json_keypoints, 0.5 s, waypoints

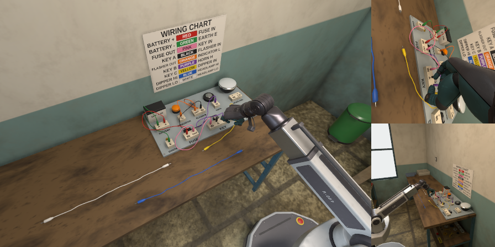R 654 196 140, 15 -28 -95, 73 68 -9, 5, tips 17 31 104, 18 65 105, 6 37 87, -9 31 78, -19 32 70. Base. Camera 187 615 841, 61 -23 -76, -38 -92 -3
{"arm": {"points": [635.8, 230.2, 253.9, 644.8, 187.7, 141.3, 662.8, 204.5, 139.1], "thumb": [17.3, 31.0, 104.1], "index": [18.3, 65.0, 104.9], "middle": [6.3, 36.5, 86.9], "ring": [-8.6, 31.5, 78.2], "little": [-18.5, 32.5, 70.3]}, "base": [0.0, 0.0, 0.000]}

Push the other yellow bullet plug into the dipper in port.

{"arm": {"points": [672.2, 250.1, 209.2, 642.8, 249.6, 92.1, 666.0, 259.3, 89.0], "thumb": [17.2, 31.2, 104.0], "middle": [6.2, 36.5, 86.8], "ring": [-8.8, 31.4, 78.3], "little": [-17.4, 32.2, 70.2]}}
